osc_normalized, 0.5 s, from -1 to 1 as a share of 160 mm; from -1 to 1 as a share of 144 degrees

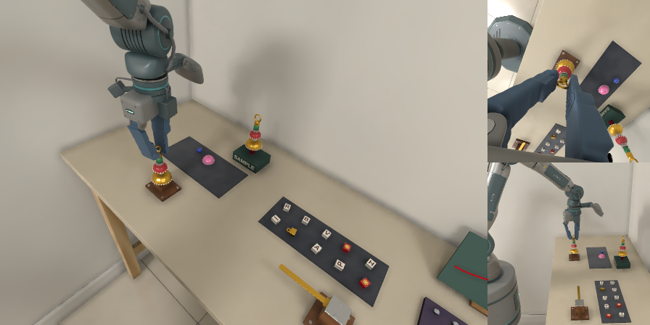R 500 169 128, 0 2 -100, 100 8 0, 19. Camera 192 -191 503, 67 32 -66, 51 -86 10

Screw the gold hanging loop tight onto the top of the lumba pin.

[-0.012, -0.046, -0.001, -0.001, 0.004, -0.356, 0.71]
